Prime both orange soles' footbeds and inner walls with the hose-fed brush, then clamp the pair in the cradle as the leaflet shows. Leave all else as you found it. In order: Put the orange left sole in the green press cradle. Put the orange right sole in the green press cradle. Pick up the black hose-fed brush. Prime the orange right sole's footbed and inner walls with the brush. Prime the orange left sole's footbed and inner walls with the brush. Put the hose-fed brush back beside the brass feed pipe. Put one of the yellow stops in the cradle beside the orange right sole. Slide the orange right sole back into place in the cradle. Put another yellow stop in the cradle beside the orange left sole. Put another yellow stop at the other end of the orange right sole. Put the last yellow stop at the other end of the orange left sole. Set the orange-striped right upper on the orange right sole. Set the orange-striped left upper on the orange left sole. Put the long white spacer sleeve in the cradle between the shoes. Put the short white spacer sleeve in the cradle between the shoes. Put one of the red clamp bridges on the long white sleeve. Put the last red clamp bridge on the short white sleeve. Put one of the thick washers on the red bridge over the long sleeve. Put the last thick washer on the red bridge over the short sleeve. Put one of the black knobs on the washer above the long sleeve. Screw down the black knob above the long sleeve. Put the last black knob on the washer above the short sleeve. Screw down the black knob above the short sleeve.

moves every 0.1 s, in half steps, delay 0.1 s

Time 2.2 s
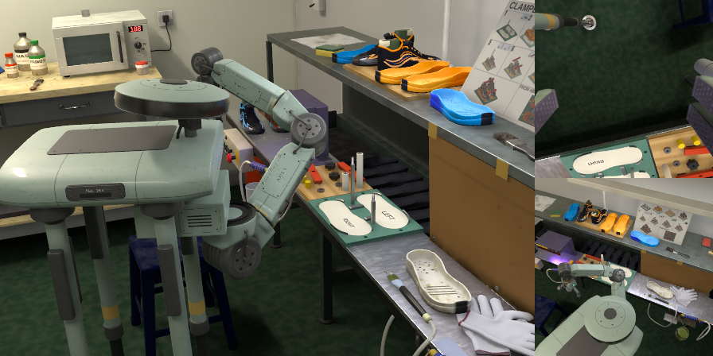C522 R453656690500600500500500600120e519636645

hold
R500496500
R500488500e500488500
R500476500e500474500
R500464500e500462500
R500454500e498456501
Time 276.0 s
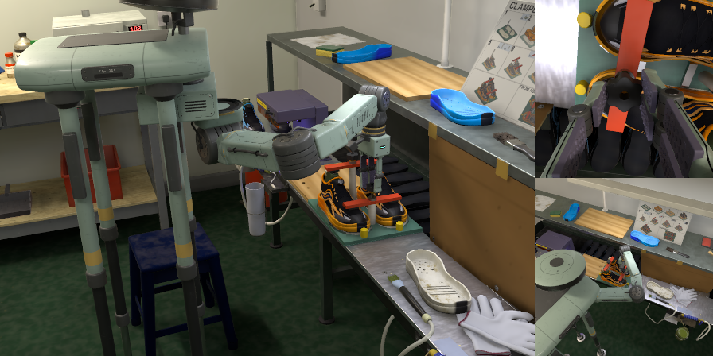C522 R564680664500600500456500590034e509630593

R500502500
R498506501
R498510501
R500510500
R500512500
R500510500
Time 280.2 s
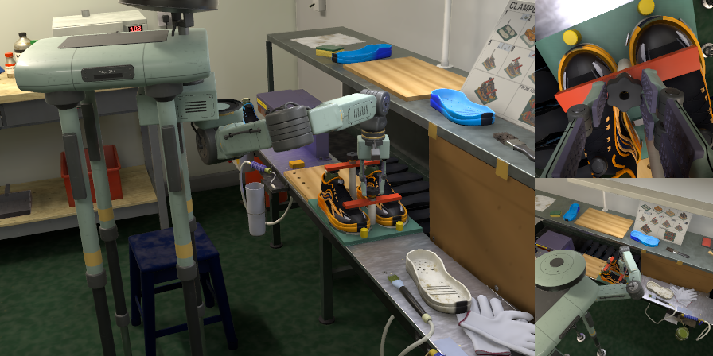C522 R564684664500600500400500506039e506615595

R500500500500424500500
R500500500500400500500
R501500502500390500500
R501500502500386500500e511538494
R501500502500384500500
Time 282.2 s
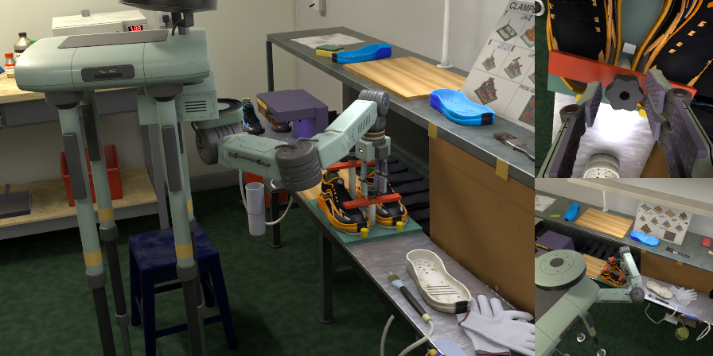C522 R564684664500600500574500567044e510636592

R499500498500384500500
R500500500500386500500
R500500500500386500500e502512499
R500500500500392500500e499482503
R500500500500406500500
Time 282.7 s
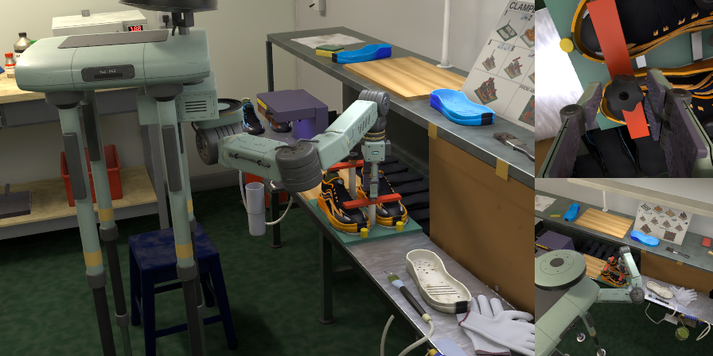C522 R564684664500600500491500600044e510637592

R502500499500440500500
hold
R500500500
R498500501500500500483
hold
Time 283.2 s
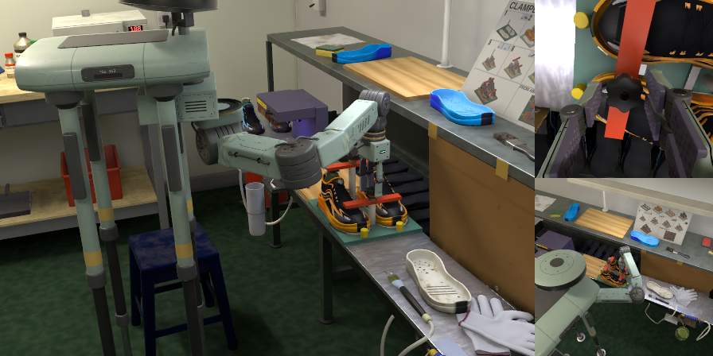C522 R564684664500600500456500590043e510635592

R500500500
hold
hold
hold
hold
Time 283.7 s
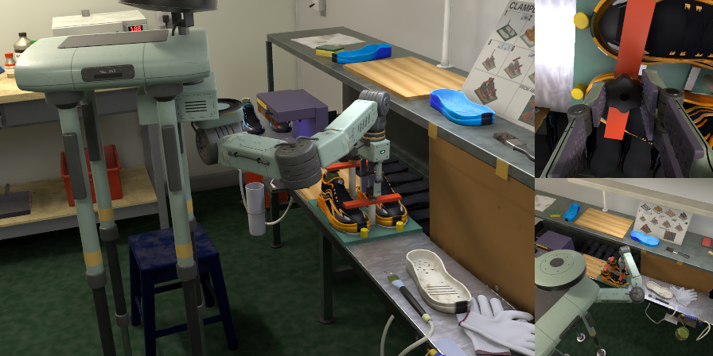C522 R564684664500600500456500590034e510635592

R500500500500500500490
R500500500500508500500
R500500500500540500500
R500500500500576500500
R500500500500600500500
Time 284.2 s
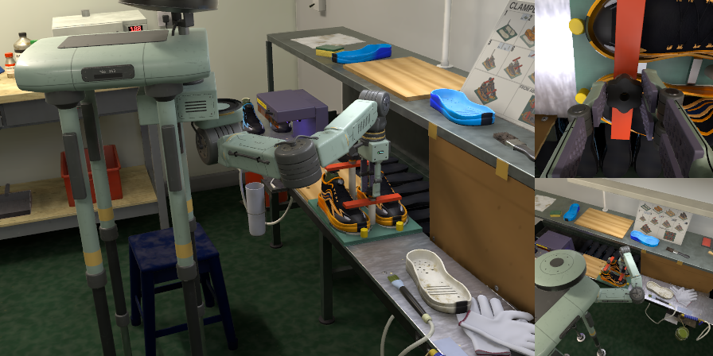C522 R564684664500600500482500598034e510634592

R500500500500608500500
R500500500500614500500
R500500500500614500500
R500500500500614500500
R500500500500614500500
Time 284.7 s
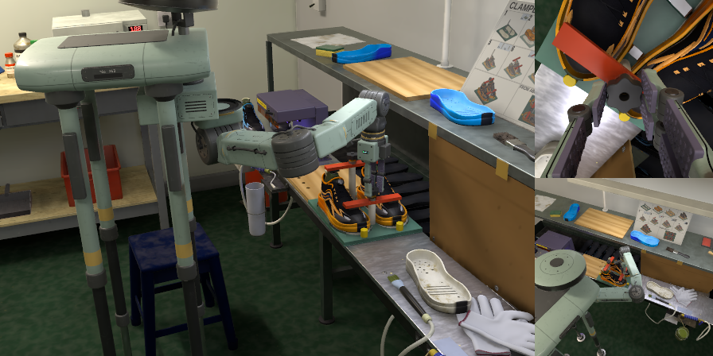C522 R564684664500600501574500567034e508627593

R500500500500614500500
R500500500500616500500
R500500500498616501500
R500500500498614501500
R500500500500614500500
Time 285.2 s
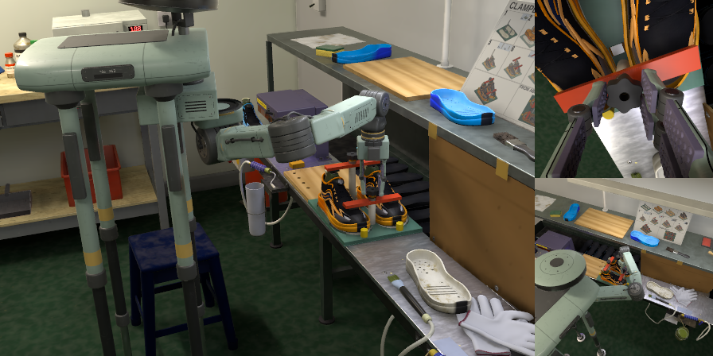C522 R564684664500600500598500481034e507621594

R499500498500614500500e499492503
R499500498500616500500
R499500498500612500500e500502500
R500500500500616500500e502504499
R500500500501618502500
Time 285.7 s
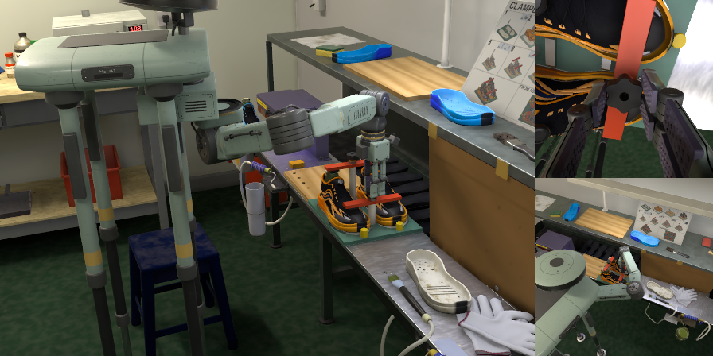C522 R564684664501600500535500406034e506616595

R499500498500614500500e502504499
R499500498500614500500e503506501
R499500498501614502500e498498501
R498500501500616500500e500502500
R498500501500616500500
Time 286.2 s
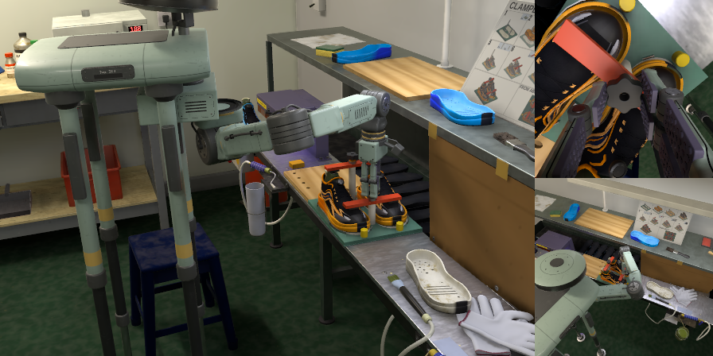C522 R564684664500600500438500421034e506616595

R498500501500616500500e499500498
R498500501500608500500e500508496
R500500500500596500500
R500500500502560499500
hold
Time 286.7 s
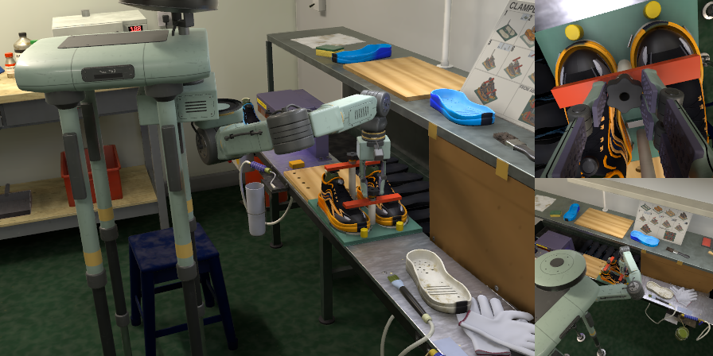C522 R564684664500600499400500503034e506616595

R500500500500504500500
hold
hold
R500498500500500500510
R501498502500494500500
R501500502500462500500
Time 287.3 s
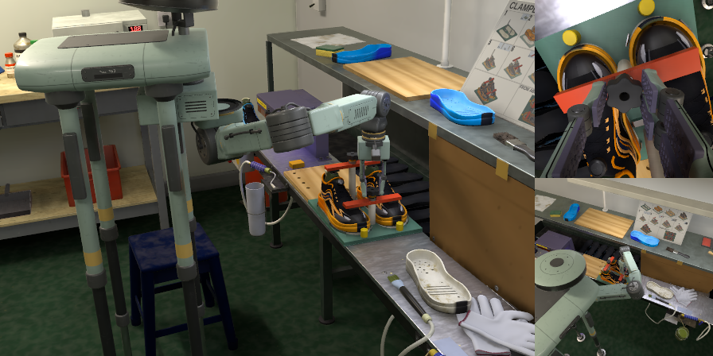C522 R564684664500600500400500506039e506615595

R500500500500424500500
R500500500500400500500e507538491
R500500500500390500500
R500502500500386500500
R498500501500386500500
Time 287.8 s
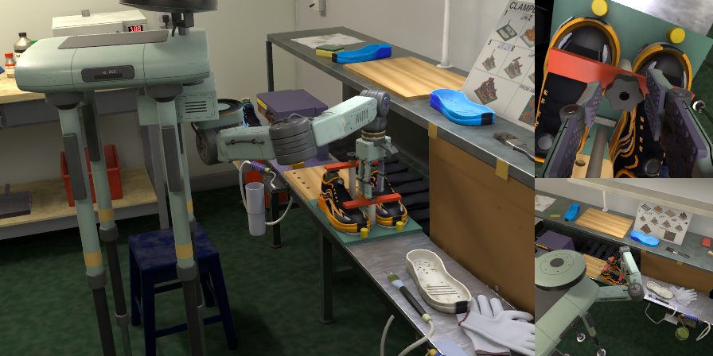C522 R564684664500600500430500429044e508623593

R499500503500386500500
R500500500500386500500
R500500500500388500500
R500500500500386500500
R500500500500384500500
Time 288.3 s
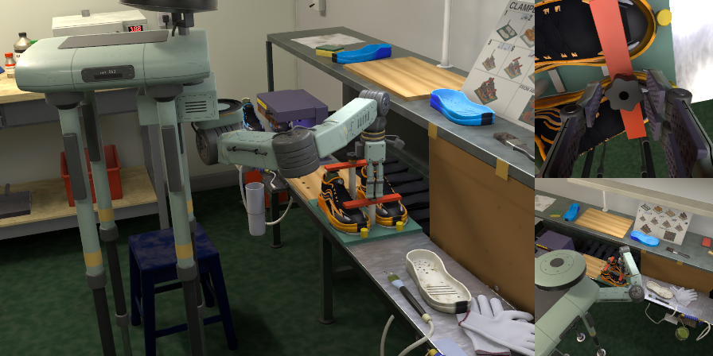C522 R564684664500600500526500403044e509630593

R500500500500386500500e509530501
R500500500500386500500
R498502501500386500500
R498500501500386500500
R500500500500388500500e498488501
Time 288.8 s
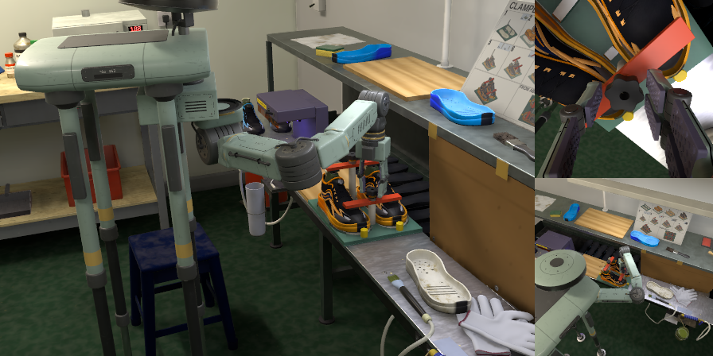C522 R564684664500600500593500463044e510636592

R502500499500386500500
R499500498500386500500
R500500500500384500500
R500500500500386500500e498488501
R500500500500384500500e496480500
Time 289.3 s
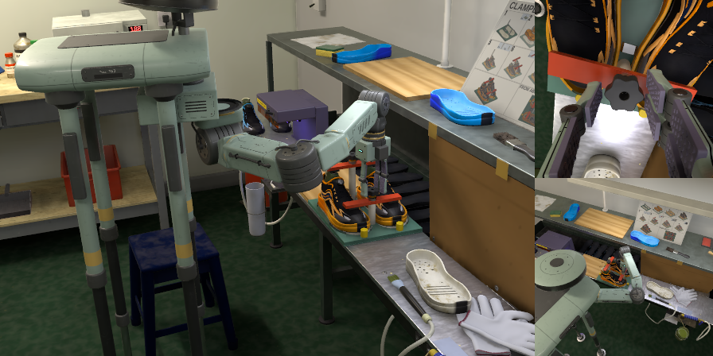C522 R564684664500600500574500568044e510636592

R499500498500386500500
R500500500500386500500
R500500500500386500500e500498500
R500500500500394500500e495484498
R502500499500406500500
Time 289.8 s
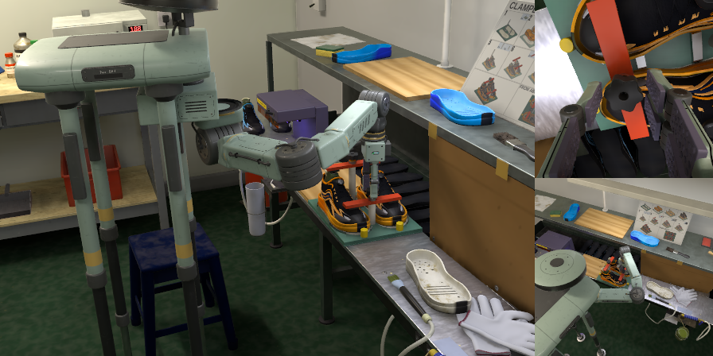C522 R564684664500600500482500598044e510635592

R500500500500440500500
R500500500500478500500
hold
R500500500500500500483
hold
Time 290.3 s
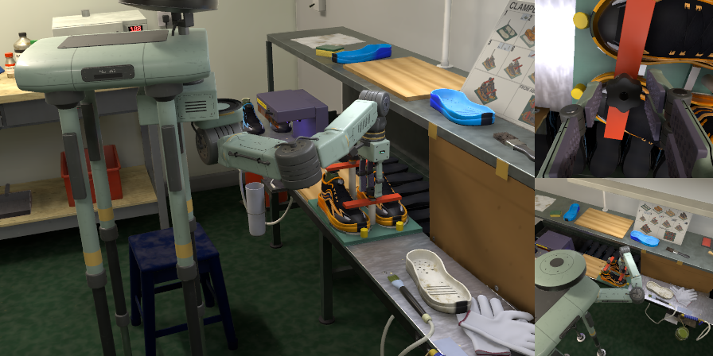C522 R564684664500600500456500590044e510636592

hold
hold
hold
hold
hold
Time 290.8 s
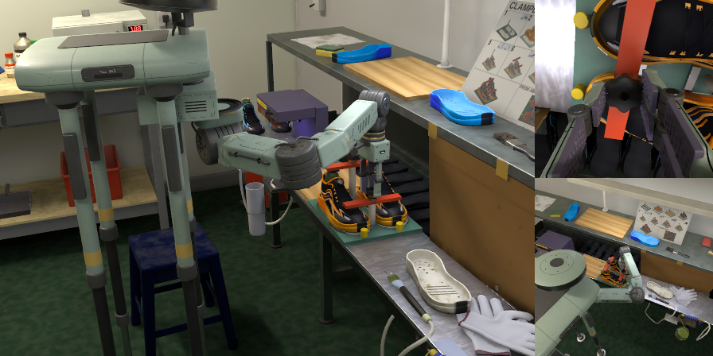C522 R564684664500600500456500590034e510636592

R500500500500500500490
R500500500500506500500
R500500500500540500500
R500500500500576500500
R500500500500600500500
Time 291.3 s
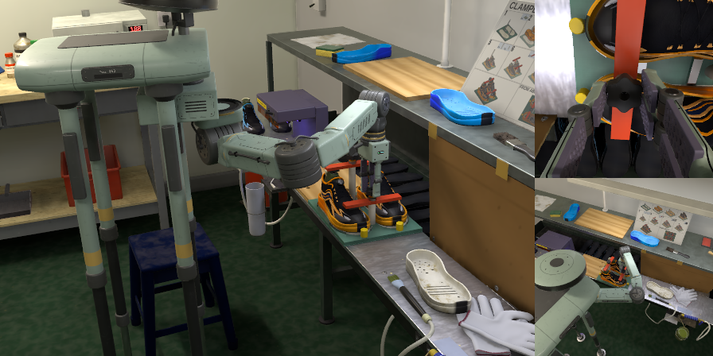C522 R564684664500600500482500598034e510634592

R500500500500610500500
R500500500500614500500
R500500500500614500500
R500500500500614500500
R500500500500614500500
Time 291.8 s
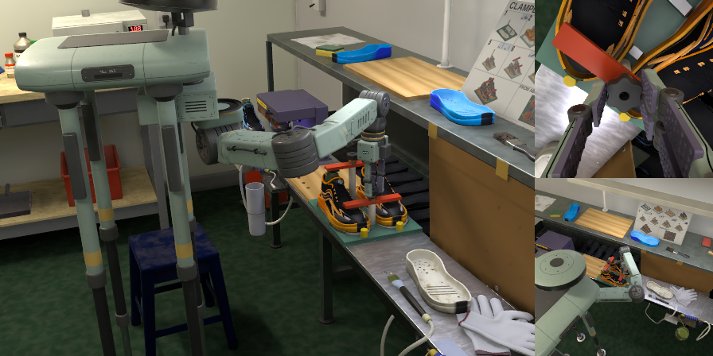C522 R564684664500600500566500575034e509629592

R500500500500616500500
R500500500500614500500
R500500500498614501500
R500500500498616501500
R500500500500616500500
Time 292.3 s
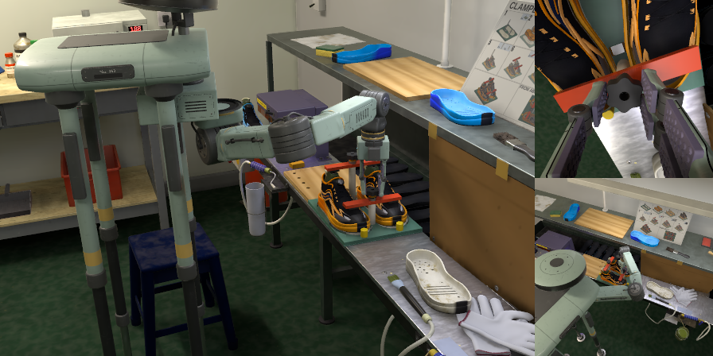C522 R564684664500600500596500471034e507619594

R500500500500614500500e499490503
R500500500500614500500e501498502
R500500500500616500500e499494503
R500500500500616500500e503502501
R500500500500616500500
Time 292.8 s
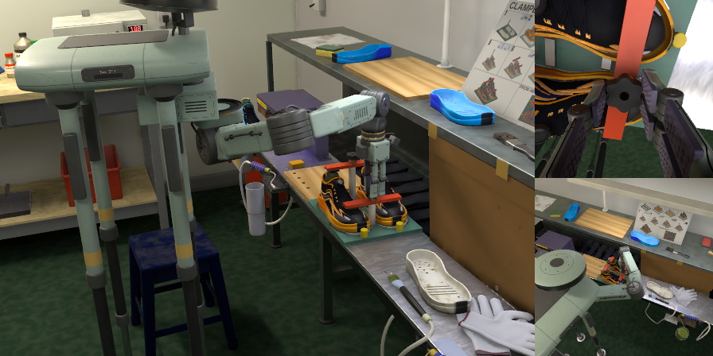C522 R564684664500600500535500406034e506617595

R500500500500616500500e503502501
R500500500500614500500e502506499
R500500500500612500500
R500500500500616500500e499502498
R500500500500614500500e501506497
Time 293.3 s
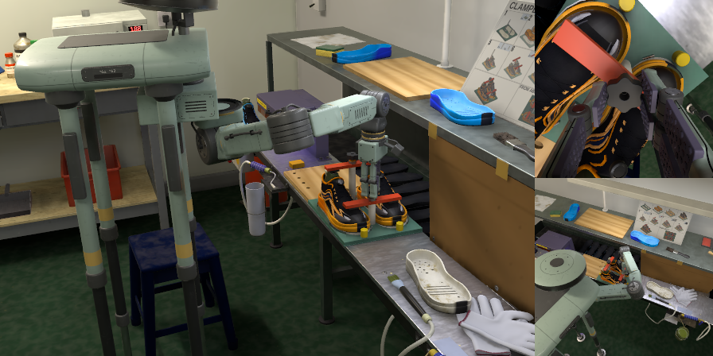C522 R564684664500600500429500429034e506616595

R500500500500612500500e500500500
R500500500500608500500e499504498
R500500500500594500500
R500500500500558500500
R500500500500524500500
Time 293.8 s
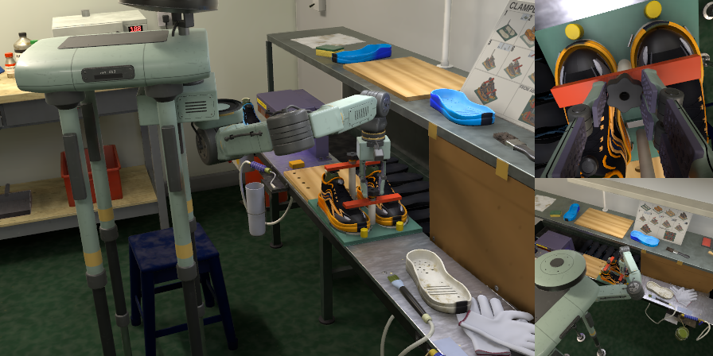C522 R564684664500600500400500505034e506616595

hold
hold
R500500500500500500510
R500500500502494499500
R500500500500462500500e504520494
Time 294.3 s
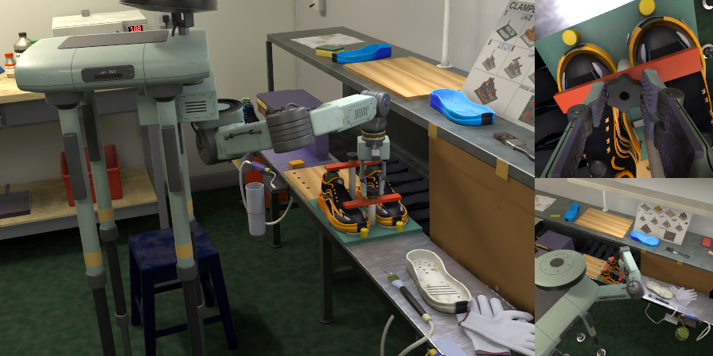C522 R564684664500600500400500507037e506616595

R500500500500424500500
R501500502500400500500
R500500500500388500500
R498500501500386500500
R500500500500386500500
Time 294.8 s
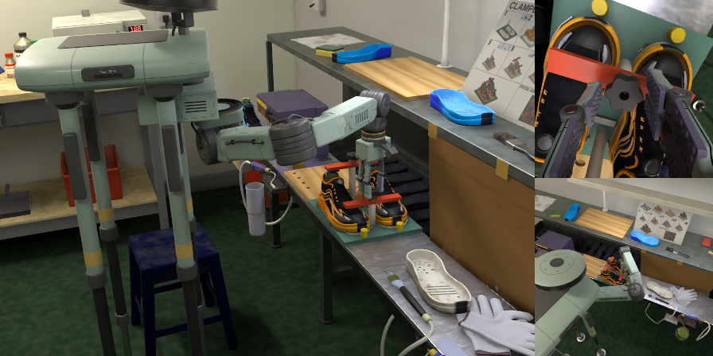C522 R564684664500600500430500429044e507624593

R501500502500384500500
R501500502500386500500e510534498
R500500500500386500500
R500500500500384500500
R498500501500386500500
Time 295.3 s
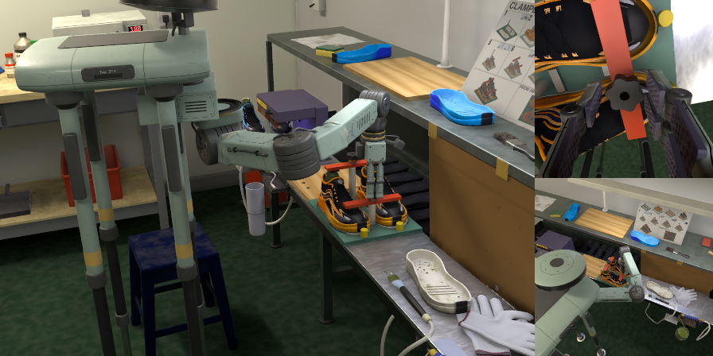C522 R564684664500600500525500403044e509631593

R498500501500386500500
R499500498500386500500
R500500500500384500500
R500500500500386500500
R500500500500384500500e497492499
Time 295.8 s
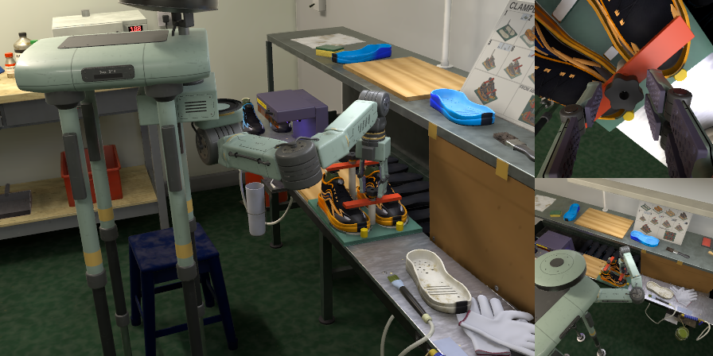C522 R564684664500600500596500472044e510637592

R500502500500384500500
R500500500500386500500
R500500500500386500500
R500500500500388500500e495486498
R499500498500384500500
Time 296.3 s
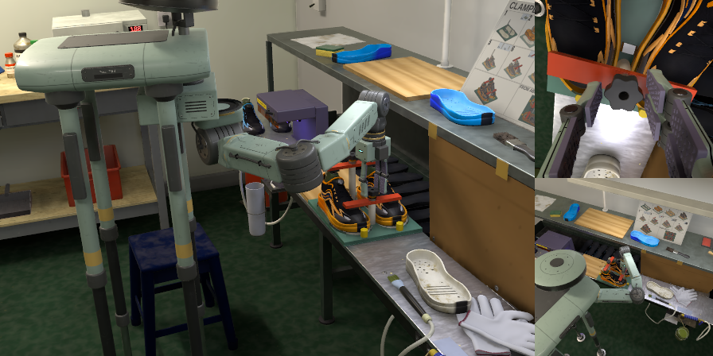C522 R564684664500600500580500560044e511637592

R499500498500386500500
R500500500500388500500
R501500502500388500500e503504501
R500500500500390500500e496478500
R502500499500406500500
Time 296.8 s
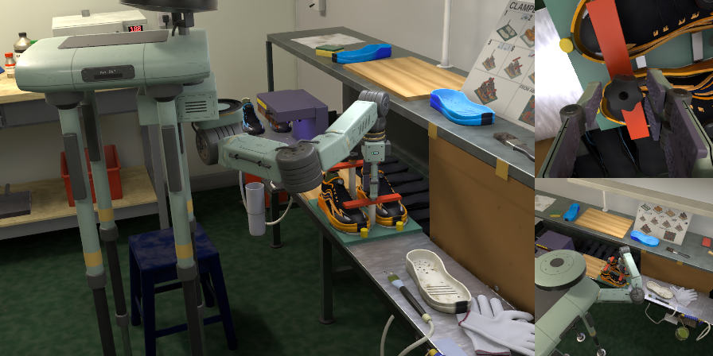C522 R564684664500600500481500598044e510636592

R502500499500442500500
R500500500500476500500
hold
R500500500500500500483
hold
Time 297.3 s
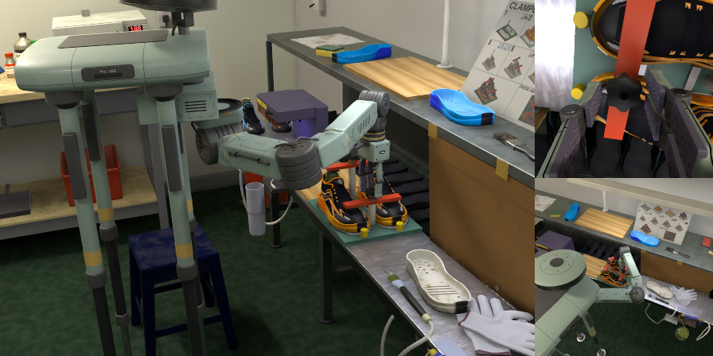C522 R564684664500600500456500590043e510636592

hold
hold
hold
hold
hold
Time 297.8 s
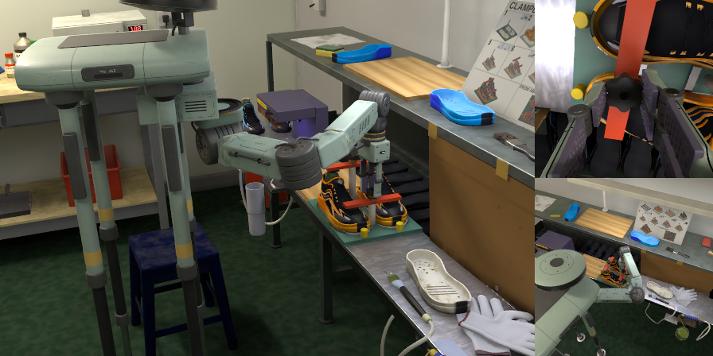C522 R564684664500600500456500590034e510636592

R500500500500500500490
R500500500500508500500
R500500500500540500500
R498500501500576500500
R498500501500598500500
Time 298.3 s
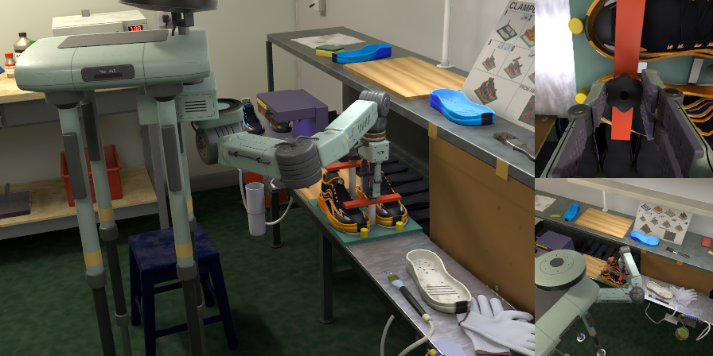C522 R564684664500600500482500598034e510634592

R498500501500610500500
R498500501500612500500
R500500500500616500500
R500500500500614500500
R500500500500616500500
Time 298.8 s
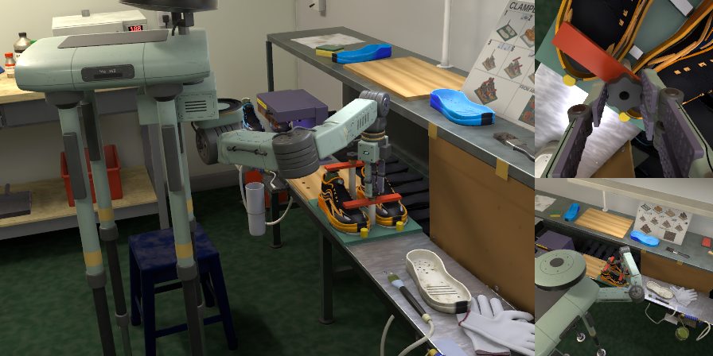C522 R564684664500600500566500575034e509629592

R501500502500614500500
R501500502500616500500
R501500502500616500500
R500500500498616501500
R500500500498614501500
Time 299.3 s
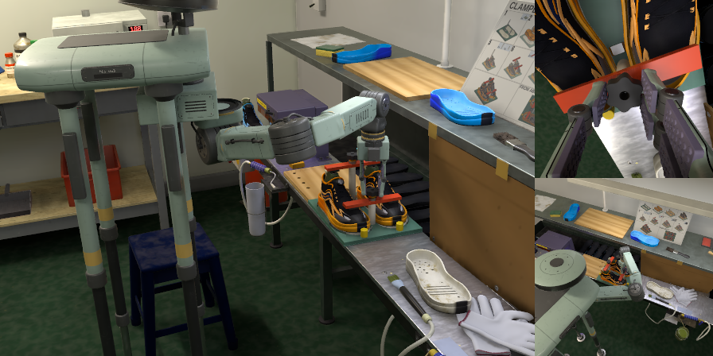C522 R564684664500600500596500471034e507620594

R500500500500612500500e500488506
R500500500500614500500e501496504
R500500500500616500500e499492503
R500500500500616500500e503502501
R500500500500614500500
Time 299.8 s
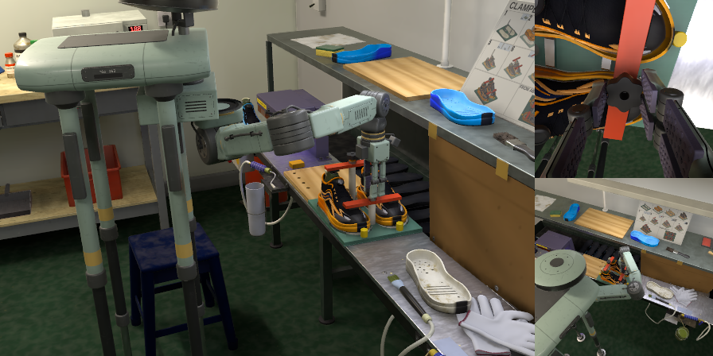C522 R564684664500600500535500406034e506617595

R500500500500614500500e503504501
R500500500500614500500e502506499
R500500500500616500500
R500500500500614500500e500502500
R500500500500614500500e502506499
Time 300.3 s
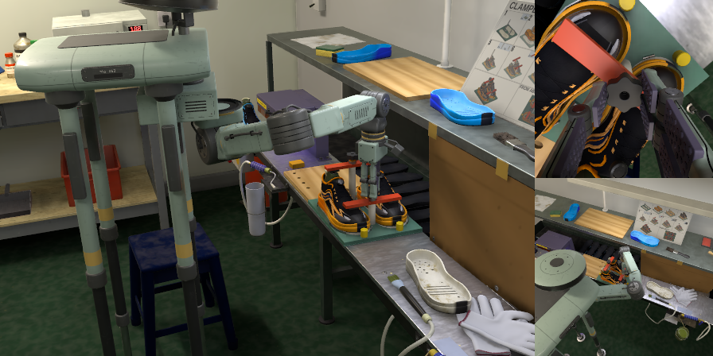C522 R564684664500600500437500422034e506616595

R500500500500612500500
R500500500500610500500e500500500
R500500500500596500500e501510497
R500500500500560500500
hold
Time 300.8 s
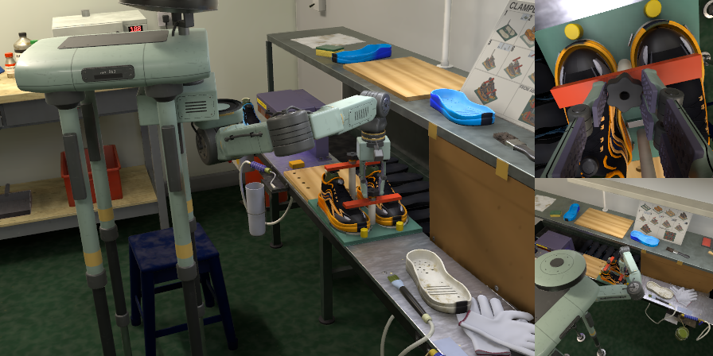C522 R564684664500600500400500506034e506617595

R500500500500504500500
hold
R500500500500500500510
hold
hold
